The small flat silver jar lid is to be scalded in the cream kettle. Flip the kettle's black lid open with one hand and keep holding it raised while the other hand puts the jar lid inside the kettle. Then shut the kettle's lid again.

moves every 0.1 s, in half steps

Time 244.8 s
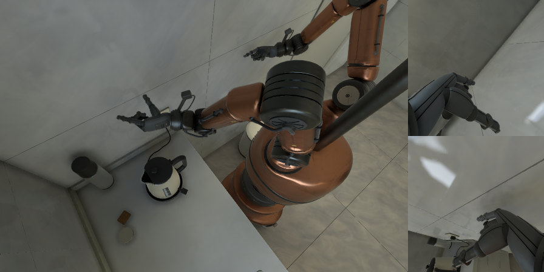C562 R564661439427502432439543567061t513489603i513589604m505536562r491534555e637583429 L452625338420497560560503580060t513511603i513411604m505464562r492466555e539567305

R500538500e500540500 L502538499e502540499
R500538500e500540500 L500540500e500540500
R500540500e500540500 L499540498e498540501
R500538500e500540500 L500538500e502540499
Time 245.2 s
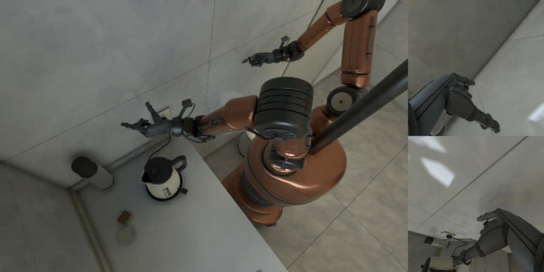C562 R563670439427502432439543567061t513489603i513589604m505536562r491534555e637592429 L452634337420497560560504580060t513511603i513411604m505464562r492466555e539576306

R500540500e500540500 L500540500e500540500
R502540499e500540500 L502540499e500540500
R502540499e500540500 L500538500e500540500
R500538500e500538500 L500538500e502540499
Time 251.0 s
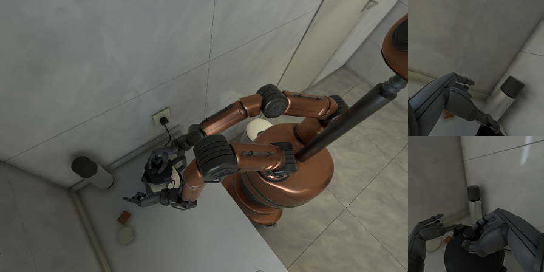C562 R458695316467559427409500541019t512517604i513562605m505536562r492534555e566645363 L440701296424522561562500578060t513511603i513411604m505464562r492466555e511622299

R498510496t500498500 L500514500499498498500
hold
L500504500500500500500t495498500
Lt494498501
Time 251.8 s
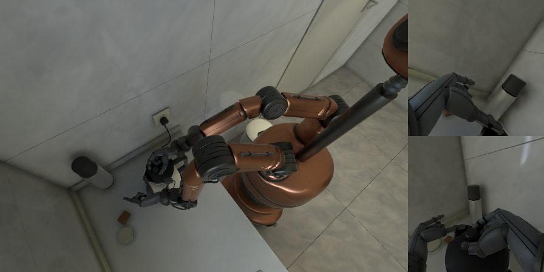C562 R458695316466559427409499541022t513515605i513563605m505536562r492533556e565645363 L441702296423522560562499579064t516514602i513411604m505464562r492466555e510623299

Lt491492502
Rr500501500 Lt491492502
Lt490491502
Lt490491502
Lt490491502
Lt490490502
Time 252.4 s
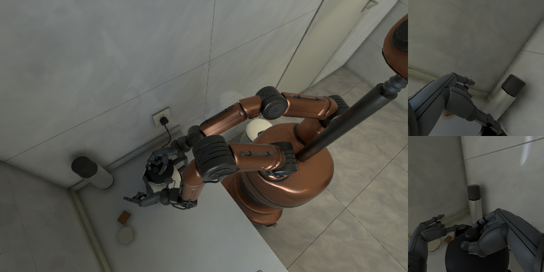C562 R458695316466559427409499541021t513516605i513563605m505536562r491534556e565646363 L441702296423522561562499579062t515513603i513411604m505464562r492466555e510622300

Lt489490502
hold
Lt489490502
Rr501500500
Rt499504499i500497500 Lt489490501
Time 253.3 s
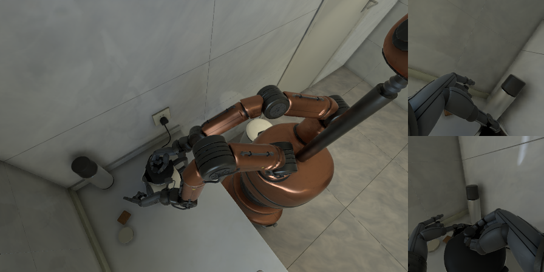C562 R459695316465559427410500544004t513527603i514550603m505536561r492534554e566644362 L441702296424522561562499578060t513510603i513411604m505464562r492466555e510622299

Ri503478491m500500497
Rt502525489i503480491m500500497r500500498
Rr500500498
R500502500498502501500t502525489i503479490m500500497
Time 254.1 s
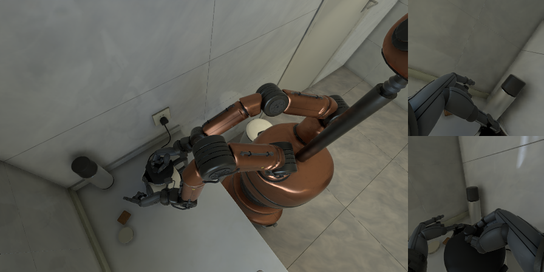C562 R460695316462557427410496544001t514529603i514550604m506536554r491535551e566643365 L440702296424522561562499578060t513511603i513411604m505464562r492466555e510622299

R502486504497502511500t500516494i502485494m500501499r501501498 Lt488491501
R503482505497500511500t500513495i502487495m500501499r501501498
R503486505497500511500t499511497i502489496r500501498
R502492504498500510500t499509497m500501499r500501498
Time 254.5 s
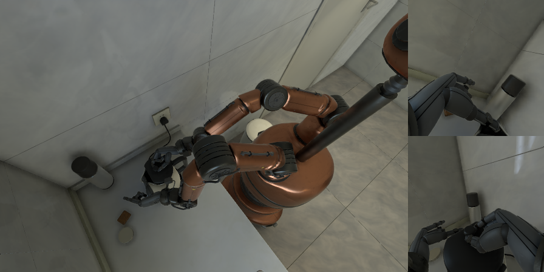C562 R460692317457552426411490544002t514530603i513550604m506537553r492536548e566643370 L441702296424522561562499579059t513509604i513411604m505464562r492466555e510622299

R502494504499500507500t499510497
Ri502490496r500500499 Lt488493500
hold
Rt498509496
Rt497504498i501495498r500500499
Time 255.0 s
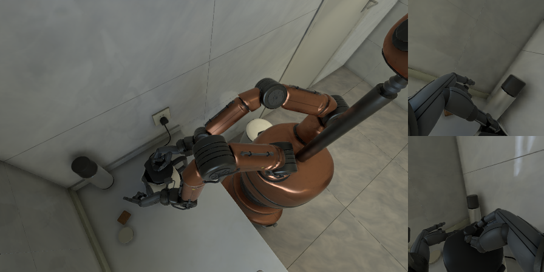C562 R461692317456551426411488544003t515529603i514550604m506538553r491536547e566643372 L440702296424522561562499579059t513510604i513411604m505464562r492466555e510622299

R502498504500502504500t497504499 L503496492496500500500
R505490506497502513500t497508498i501491497e499506530 L509482487495500498500t489494500
R511484508497502520500t498513496i502486495e499512543 L519476463492498493500
R515482512496504522500t499517493i503484493e499514543 L530478440487498488500
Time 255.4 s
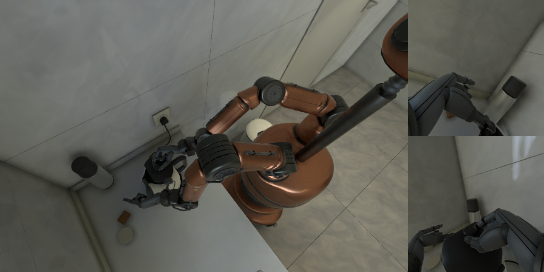C562 R462690318451546426413481546003t515528604i513550604m506538553r491536546e565644377 L442699293424526560562499579057t506507603i513411604m505464562r492466555e514618299

R516482514495506525500t498519493i503483493 L526496419484500481500t497497500
R517482511495506525500t498518493i503482492 L510516414482500478500t505502500
R516484510495506525500t497518493i503481492 L495536415482500478500t509506500
R517486511495506525500t497516494i503483493 L481548420483500480500t509506500e474534489
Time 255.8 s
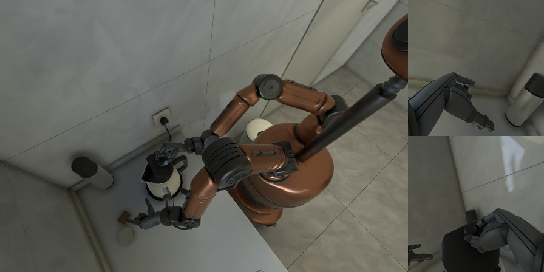C562 R465686320441532426420468550001t515530603i513550604m506538553r491536546e565648384 L445702275429545555561500579056t507506604i513411604m505464562r492466555e517617294

R520488512492508524500t496514495i503485494 L472556427483500480500e464546491
R521490514491508522500t496511496i503487495 L466560434484500481500
R521492514494508523500t495509497i502489496 L463564440486498482500
R522494513494510523500t494508498i501490497 L460570448486498482500
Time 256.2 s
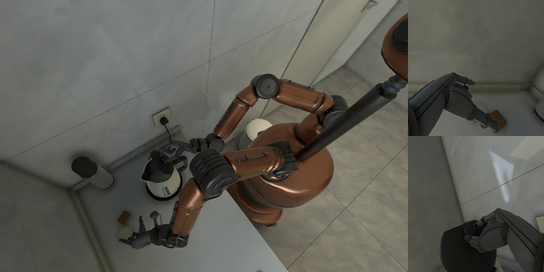C562 R469683323432517428430458557002t515529603i514550604m506538553r491536546e565652387 L438716259437561549561500579060t512510603i513411604m505464562r492466555e509628291

R522496513491510522500t494508498 L462572461488498486500
R520500512490510521500t495507498i502491497 L466570473490498489500
R517502511491510518500t496505498i502492497 L474560484493498490500
R514504511493508517500t496503499i501495499r500500501 L484546495495500494500
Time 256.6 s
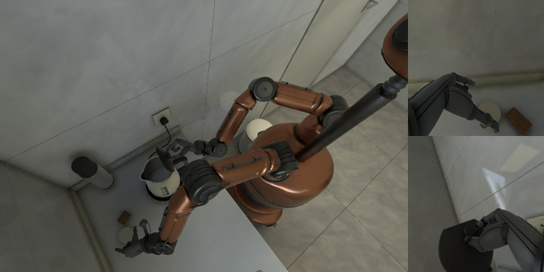C562 R473682326426501433441452565003t514528604i514550605m506538553r491536546e564657388 L431732252443570544561499580060t512510603i513411604m505464562r492466555e503642290

R511504508t497502499i500497499m500500501 L493526499
R503502505499502503500t497503499m500499502r500499502
Rt497502499i500498499m500499503r500499502 L500500500
Rt497504499i500497499r500499502
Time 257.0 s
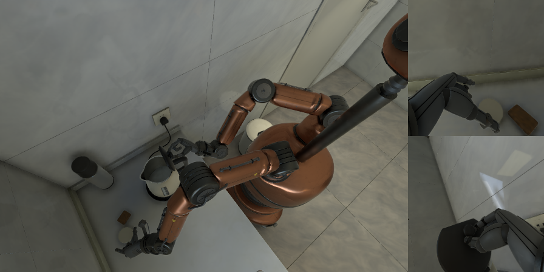C562 R475682327425496434444451567004t513527604i514550605m506537554r492535548e564659388 L430735252444571543561500579060t512510603i513411604m505464562r492466555e502645289

Rt498506499i501495499 Lt500496501i499503501
Rt498508498i501493498 L497510504t501493502i500505502
Rm500501499r500501499 L494522505t500497501i500501500
Rt498506498i501495498 L488538508t500493502i500506502
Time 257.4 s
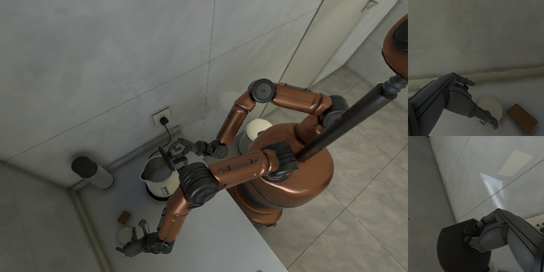C562 R475683327425496434444451567003t513528604i514550605m506537555r491535549e564659388 L429738253444571543561500579054t513506605i513415605m505464562r492466555e501648290

Rt497504499i500497499r500500499 L483550511t500482503i500518503m500500498r500500498
Rt498503499i500498500m500500501r500499501 L485550510t500501499i500501500m500499500r500500501e487550509
R500500500i500499500m500499502r500499502 L488542508t500505499m500500501r500500501
Rt498502499i500499500m500499503r500499503 L491532509r500500501
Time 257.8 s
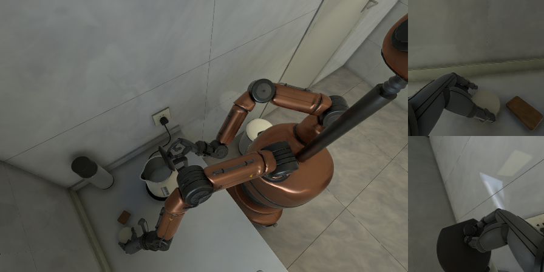C562 R475683327425496434444451567004t513528604i513550605m506537555r492535549e564659388 L426748255444571543561500579045t513501606i513423607m505463562r492466555e498658291

R500500500i500499500m500499503 L494522505
Rt499501500i500499500m500500503r500500502 L496512502
Ri500500499r500500502
Ri500500499m500500502
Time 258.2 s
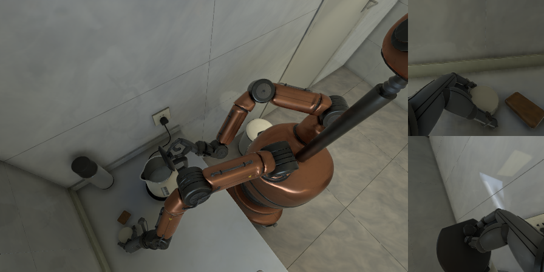C562 R474683327425496434444451567004t513528604i513551605m506537559r492535552e564659388 L425752256444571543561500579051t512506605i513419606m505464563r492466556e498661291

Rr500499502
Ri500499500m500500502
Rt500504499i501496499m499500500
Rm500500499r500501499 Lt500492500i500505499
Rm500500498r500501498 L500502500t500489500i500507499
Rm500500498 Lt500490500
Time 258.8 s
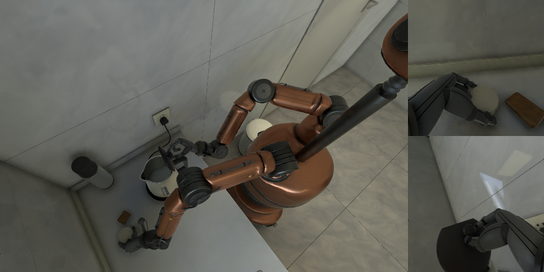C562 R475683327425496434444451567003t513528604i514550604m505537559r492534553e564659388 L425752256444571543561500579043t512499605i513424606m505464563r492466556e498661291

Rr500500498 L500502500t500499500i500499500
Rt499503499m500500499 Lt500487501i500512501m500500498r500500498
Lt501475499i502525499m500500497
Lt501470497i502530497r500500497
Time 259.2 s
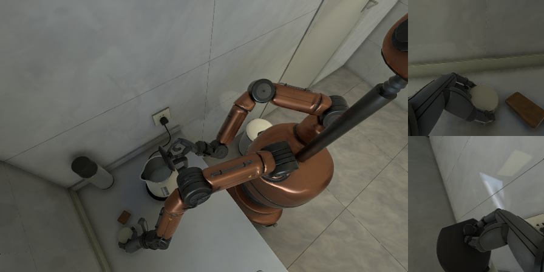C562 R475683327425496434444451567003t513528604i514550604m505537558r492534551e564659388 L425752255444571543561500579039t513496605i513425606m505464561r492466554e498661291

Lt500470496i502531496m500500497
Li502530495m500500497r500500498
Lr500500498
L501496502m500500497r500500498
L501482502497504499500
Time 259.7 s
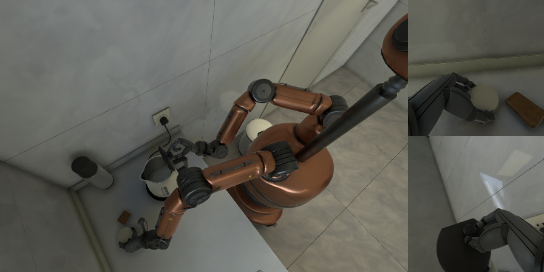C562 R474683327425496434444451567003t513528604i514550604m506537558r492534551e564659388 L425752256444571543561500579038t513496605i513426606m505464557r492466551e498661291

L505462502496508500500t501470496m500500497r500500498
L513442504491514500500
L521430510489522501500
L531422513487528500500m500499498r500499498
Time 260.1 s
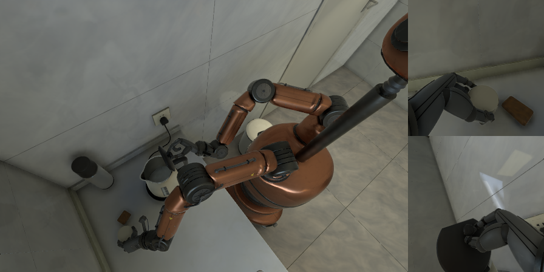C562 R474683327425496434444451567003t513528604i514550604m506537558r492534551e564659388 L428740257449574544569505572038t512496605i513427606m505464554r492466549e500650291

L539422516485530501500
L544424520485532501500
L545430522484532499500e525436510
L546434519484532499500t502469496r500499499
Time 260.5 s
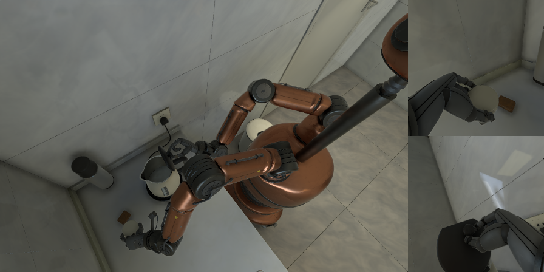C562 R474683327425496434444451567003t513528604i514550604m506537558r492534551e564659388 L438724261459579546584512553039t512496605i513427606m505463553r492465548e505634292

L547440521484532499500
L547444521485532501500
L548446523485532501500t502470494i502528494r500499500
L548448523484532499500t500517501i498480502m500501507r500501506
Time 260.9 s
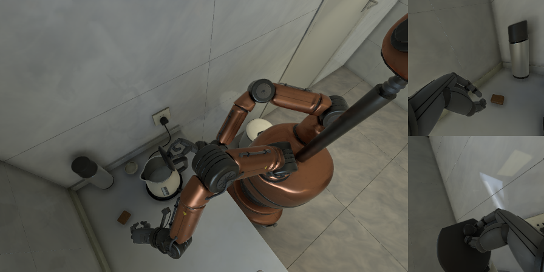C562 R474683327425496434444451567003t513528604i514550604m506537558r492534551e564659388 L448712266470585544594518530000t514468602i515455602m505463553r491464547e512622293

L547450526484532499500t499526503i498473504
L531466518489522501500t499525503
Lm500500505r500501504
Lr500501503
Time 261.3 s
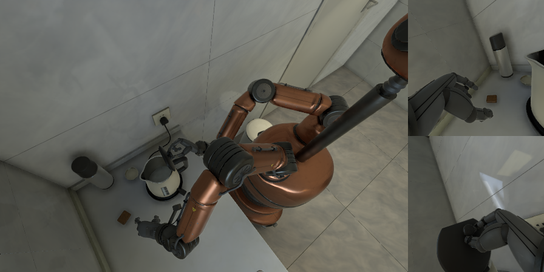C562 R475683327425496434444451567003t513528604i514550604m506537558r492534551e564659388 L455705270477588541597520513034t513492605i513428606m505464560r492466553e518615294

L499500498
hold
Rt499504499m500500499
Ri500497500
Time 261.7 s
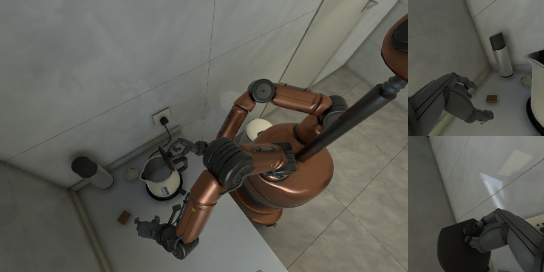C562 R475683327425496434444451567003t513528604i514550604m506537557r492534551e564659388 L455705269477588541597520513036t512494605i513428606m505464562r492466555e518615294

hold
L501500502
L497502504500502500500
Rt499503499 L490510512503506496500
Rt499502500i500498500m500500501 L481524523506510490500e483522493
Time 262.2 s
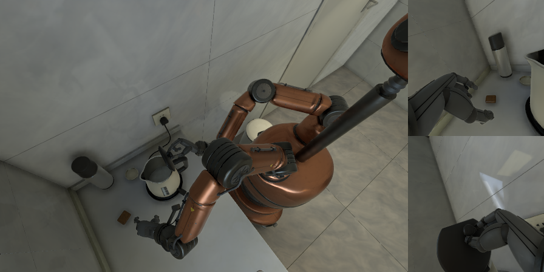C562 R475683327425496434444451567003t513528604i513550605m506537557r492534551e564659388 L454706271479588543598518511036t512494605i513428606m505464562r492466555e517616294

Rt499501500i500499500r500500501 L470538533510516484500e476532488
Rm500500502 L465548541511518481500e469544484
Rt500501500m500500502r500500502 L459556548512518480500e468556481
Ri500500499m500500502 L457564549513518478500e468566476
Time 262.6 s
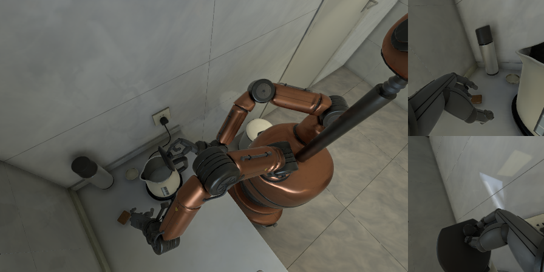C562 R474683327425496434444451567003t512528605i513551605m506536559r492534552e564659388 L447716280497586552600504499036t512494605i513428606m505464562r492466555e511625291

Rm500500502r500500502 L457564542513516478500e469572471
L457560535513512478500e474576466
L458556524511504481500e482576464
L458548510509498487500e488576463
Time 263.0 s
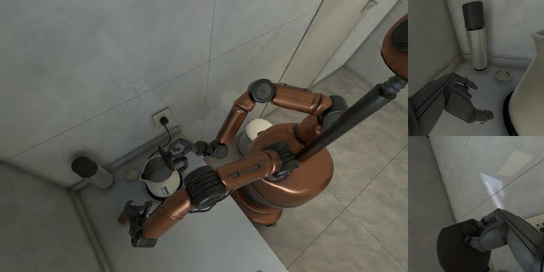C562 R474683327425496434444451567003t512528605i513551605m506537560r492534554e564659388 L438730288516579559599488490036t512494605i513428606m505464562r492466555e505642284

Rm500500501 L461538498509494491500e495572464
L464528487508490494500e500564469
Rr500499501 L471520479506488495500e502554474
L478512480503488496500e504538478
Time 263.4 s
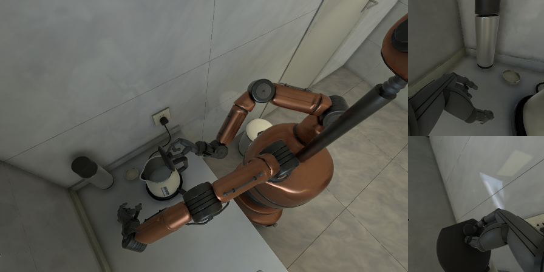C562 R474683327425496434444451567003t512528605i513552605m506536561r492534554e564659388 L430737286517574565598482495036t512494605i513428606m505464562r492466555e505657277

L486508485502490499500e506522486
L493504490
hold
hold
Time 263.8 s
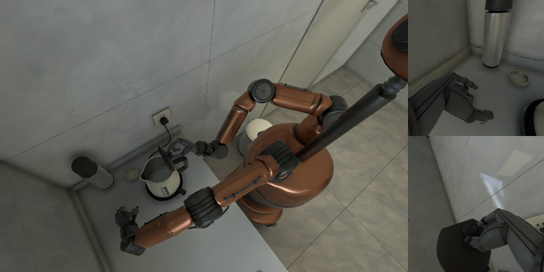C562 R474683327425496434444451567003t512528605i513552605m506537561r492533555e564659388 L428738283514574566598482499036t512494605i513428606m505464562r492466555e505660275

hold
hold
L495500516501502502500t500505500i500494500
L489502535502506504500t500514500i500489500
L483506551503508505500i500489499
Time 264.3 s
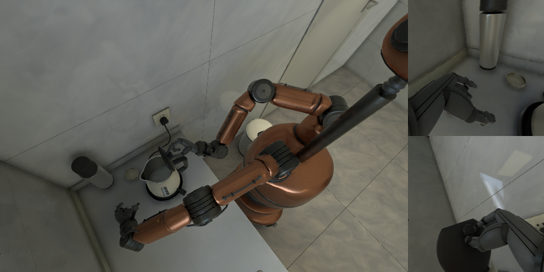C562 R474683327425496434444451567003t512528605i513552605m506537561r492533555e564659388 L426739288515573566599484496048t512502605i513419606m505464562r492466555e504661277

L480508562505510506500i500492499
L478510567505512506500i500496499
L478512567504512507500
L480514566504512507500
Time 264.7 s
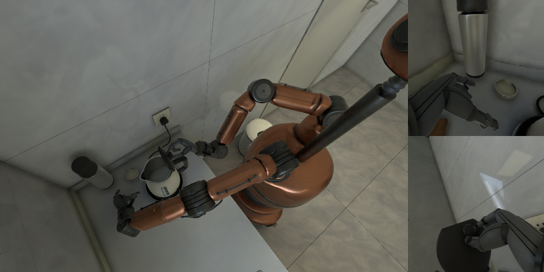C562 R474683327425496434444451567003t512528605i513552605m506537561r492533555e564659388 L421741303517572567599489487056t512508604i513414605m505464562r492466555e501666283

L483516567505510506500
L484520566505510504500e491538527
L488522565503510505500e490540528
L493526557503508505500e493536526
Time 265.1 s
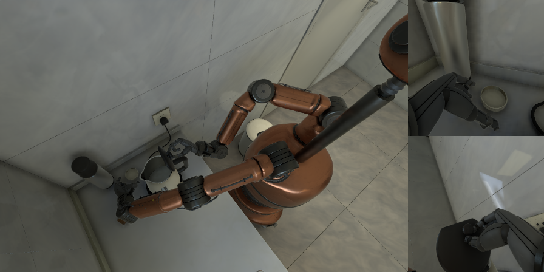C562 R474682327425496434444451567004t512528605i513551605m506537561r492533555e564659388 L418746318520571568598493479056t512508604i513414605m505464562r492466555e498675289

Ri500500501 L494522550503506505500
Rt501501500 L500526536
L501516524
L503514514501500502500
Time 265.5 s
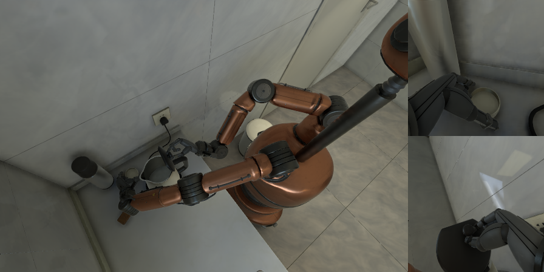C562 R474683327425496434444451567004t512528605i513552606m506537561r492533555e564659388 L418751325520570568597495477056t512508604i513414605m505464562r492466555e497680293

L506512512
L504508507
hold
hold
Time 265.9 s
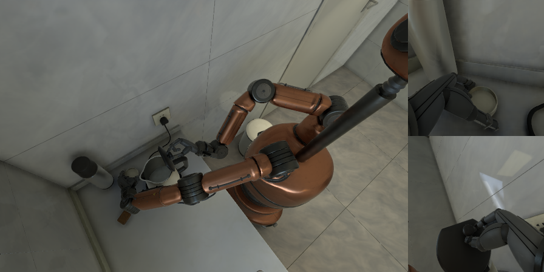C562 R474683327425496434444451567004t512528605i513552606m506537561r492533555e564659388 L418752326520570569597496477056t512508604i513414605m505464562r492466555e497681294

L502502499493506504500t500498501i500502501m500499500
L500504500488512506500t500488501i500512501
L500502500491508505500t500490502i500510502m500500499
Lt500480502i500521502m500500497r500500498
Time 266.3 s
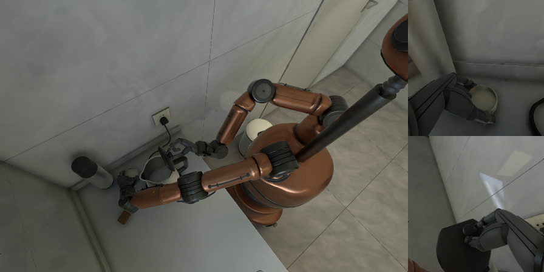C562 R474683327425496434444451567004t512528605i513552606m506537561r492533555e564659388 L418752326520575563596498472045t513499606i513420606m505463562r492466555e497681295

L504504498t501471498i501531499
Lt501471497i501532497m500500497r500500497
Lm500500497
Lr500500498
Lm500500497r500500498
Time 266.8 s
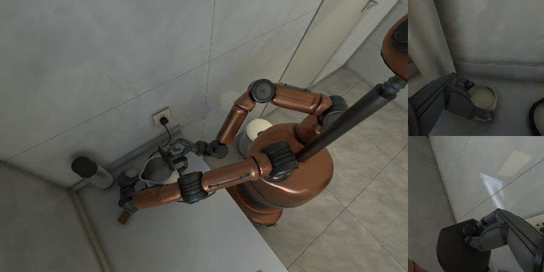C562 R475683327425496434444451567004t512528605i513552606m506537561r492533555e564659388 L418752326520575563596498472037t513494606i514425607m505463557r492466551e497680295

Lr500500498
hold
Lm500500498r500500498
L504504498499502498500t501477497i501527497m500500498r500499498
L504494500496502497500t500481498i500522498
L505480502495502496500t500484499i500519499m500499498r500499498
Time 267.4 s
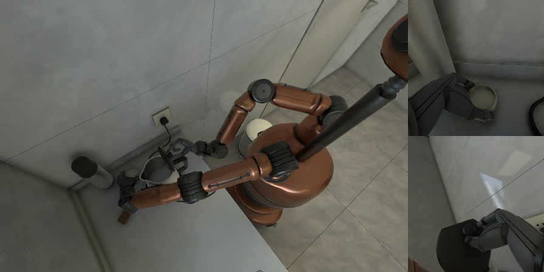C562 R474683327425496434444451567004t512528605i513552606m506537561r492533555e564659388 L418752326521575562596497471038t513495606i513426607m505463554r492466549e497680295

L504466503493506495500t500485500i500515500r500499499
L504464503492508493500t500486500i501513500r500499499
L504478503495504494500t500488500i501511500r500499499
hold
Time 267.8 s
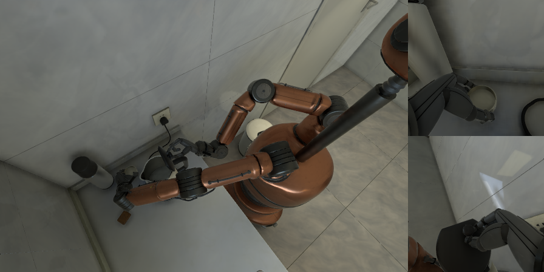C562 R474683327425496434444451567004t512528605i513552606m506537561r492533555e564659388 L419746326527577558594491468039t512496606i513425606m505462552r492464547e496673297

L500498500i501511500
hold
L501496502500502500500
L503484501495506498500
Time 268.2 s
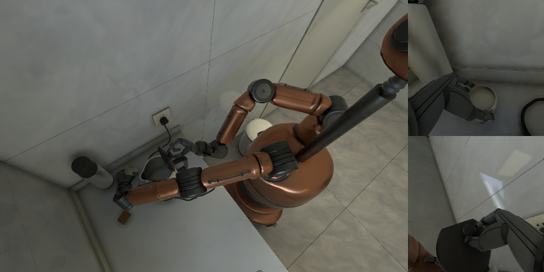C562 R474683327425496434444451567004t512528605i513552606m506537561r492533555e564659388 L419746326527577557594491467039t512496606i513425606m505462552r492464547e496673297

L504468498489510497500
L506444490485516497500t501489500
L508428480481522498500
L509418469479526502500e498452514
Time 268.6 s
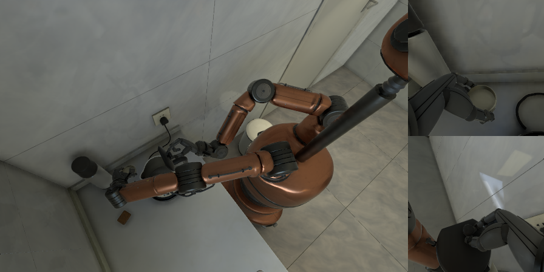C562 R474683327425496434444451567004t512528605i513552606m506537561r492533555e564659388 L420735323535582545589485458039t512496606i513425606m505462552r492464547e495665299

L510416459478528505500e500454513
L512416453482530509500e506456504
L514418448484530513500e508454494
L516422447485528514500
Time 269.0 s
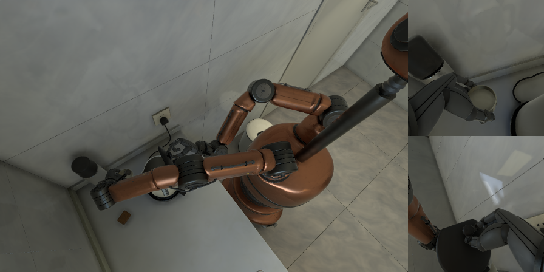C562 R474683327425496434444451567004t512528605i513552606m506537561r492533555e564659388 L423717313537590524579483441039t512496606i513425606m505462552r492464547e496654300

L519428450487528518500
L522430451488530520500
L525434456489530519500
L528440463489528519500
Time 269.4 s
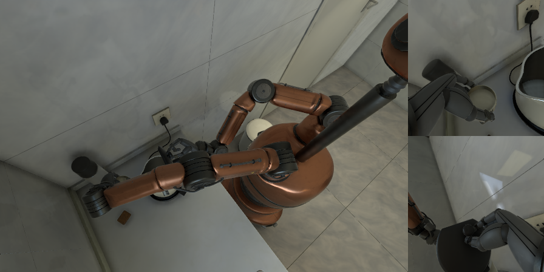C562 R474683327425496434444451567004t512528605i513552606m506537561r492533555e564659388 L427702301527596508567487426039t512496606i513425606m505462552r492464547e501641297

L533444472490528521500
L538448483490528521500
L543454492490528521500
L547460505489528519500
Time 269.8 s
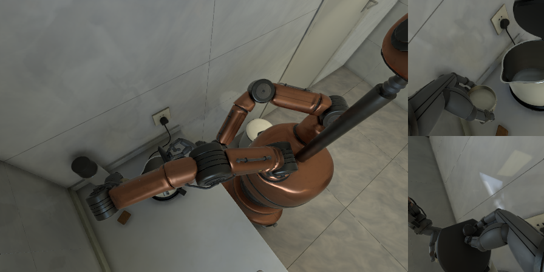C562 R474683327425496434444451567004t512528605i513552606m506537561r492533555e564659388 L435690297512599496551491415039t512496606i513425606m505462552r492464547e510624297

L551466517489526517500
L546476524489522514500
L536486522492516511500
L520494512
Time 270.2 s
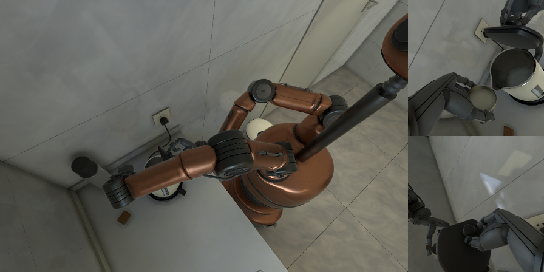C562 R475683327425496434444451567004t512528605i513552606m506537561r492533555e564659388 L444685301499599487537489408039t513496606i513425606m505462552r492464547e520611299

L506498504
hold
L500500500500500500500
hold
